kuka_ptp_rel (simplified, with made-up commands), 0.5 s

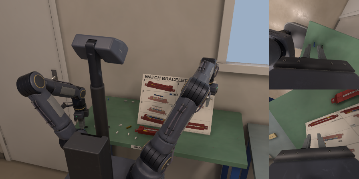R joints 21 13 14 77 -23 88 8, 441 -378 181, 0 0 -100, 26 97 0, 23. L joints -14 -8 -18 133 -27 57 -64, 270 275 32, 0 0 -100, 97 24 0, 23. Torso joints 483. Base. Camera -766 -379 887, 84 27 -47, 29 -96 -3

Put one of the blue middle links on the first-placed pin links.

L: PTP_REL {A1 0.70, A2 2.08, A3 -0.97, A4 1.34, A5 -0.62, A6 -3.71, A7 0.02}
